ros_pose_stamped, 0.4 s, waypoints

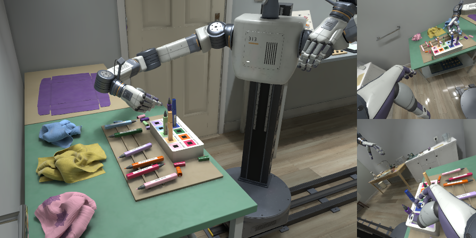R 494 -321 950, -68 59 -44, 67 74 -3, 16, tips 15 25 125, 16 69 125, 6 43 74, -10 40 66, -21 39 59. L 412 212 1162, -19 -9 -98, -87 47 12, 96, tips 15 12 123, 21 -106 124, 4 -106 125, -13 -107 122, -28 -104 102. Base. Camera 1511 245 1456, -81 -38 -45, -42 91 0
right_pose: {position: {x: 0.4937, y: -0.3215, z: 0.9503}, orientation: {x: -0.311, y: -0.789, z: -0.176, w: 0.499}}
right_gripper: {position: 0.0163}
right_thumb: {thumb_x: 0.0150, thumb_y: 0.0250, thumb_z: 0.1249}
right_index: {index_x: 0.0155, index_y: 0.0691, index_z: 0.1250}
right_middle: {middle_x: 0.0062, middle_y: 0.0435, middle_z: 0.0742}
right_ring: {ring_x: -0.0100, ring_y: 0.0401, ring_z: 0.0658}
right_little: {little_x: -0.0213, little_y: 0.0388, little_z: 0.0595}
left_pose: {position: {x: 0.4118, y: 0.2119, z: 1.1624}, orientation: {x: 0.515, y: -0.851, z: -0.010, w: 0.105}}
left_gripper: {position: 0.0960}
left_thumb: {thumb_x: 0.0150, thumb_y: 0.0120, thumb_z: 0.1231}
left_index: {index_x: 0.0211, index_y: -0.1056, index_z: 0.1242}
left_middle: {middle_x: 0.0040, middle_y: -0.1062, middle_z: 0.1253}
left_ring: {ring_x: -0.0125, ring_y: -0.1069, ring_z: 0.1215}
left_little: {little_x: -0.0281, little_y: -0.1044, little_z: 0.1022}
base: {forward: 0.0000, left: 0.0000, turn_left: 0.000}

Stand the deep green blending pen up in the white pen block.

right_pose: {position: {x: 0.5482, y: -0.3861, z: 0.9011}, orientation: {x: -0.342, y: -0.891, z: -0.103, w: 0.280}}
right_gripper: {position: 0.0157}
right_thumb: {thumb_x: 0.0149, thumb_y: 0.0251, thumb_z: 0.1249}
right_index: {index_x: 0.0154, index_y: 0.0688, index_z: 0.1250}
right_middle: {middle_x: 0.0061, middle_y: 0.0436, middle_z: 0.0745}
right_ring: {ring_x: -0.0101, ring_y: 0.0400, ring_z: 0.0658}
right_little: {little_x: -0.0205, little_y: 0.0387, little_z: 0.0594}
left_pose: {position: {x: 0.4117, y: 0.2120, z: 1.1624}, orientation: {x: 0.515, y: -0.851, z: -0.010, w: 0.105}}
base: {forward: 0.0000, left: 0.0001, turn_left: 0.000}
